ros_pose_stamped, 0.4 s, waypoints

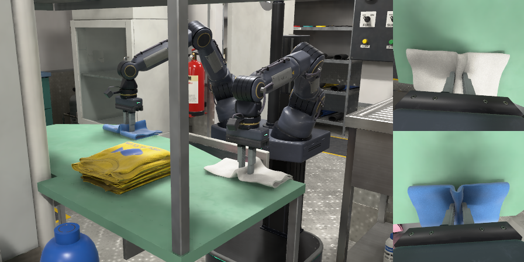R 561 -281 879, 1 0 -100, -1 -100 0, 17. L 636 319 879, 0 0 -100, 6 -100 0, 18. Base. Camera 1520 923 1267, -72 -64 -26, -67 75 0
right_pose: {position: {x: 0.5610, y: -0.2810, z: 0.8789}, orientation: {x: 1.000, y: -0.003, z: 0.005, w: 0.002}}
right_gripper: {position: 0.0170}
left_pose: {position: {x: 0.6361, y: 0.3189, z: 0.8786}, orientation: {x: -1.000, y: -0.030, z: -0.001, w: 0.001}}
left_gripper: {position: 0.0179}
base: {forward: 0.0000, left: 0.0000, turn_left: 0.000}

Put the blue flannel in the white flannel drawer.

right_pose: {position: {x: 0.5611, y: -0.2807, z: 0.8752}, orientation: {x: 1.000, y: -0.003, z: 0.002, w: 0.002}}
right_gripper: {position: 0.0095}
left_pose: {position: {x: 0.6361, y: 0.3184, z: 0.8746}, orientation: {x: -0.999, y: -0.032, z: 0.000, w: -0.003}}
left_gripper: {position: 0.0096}
base: {forward: 0.0002, left: -0.0001, turn_left: 0.000}
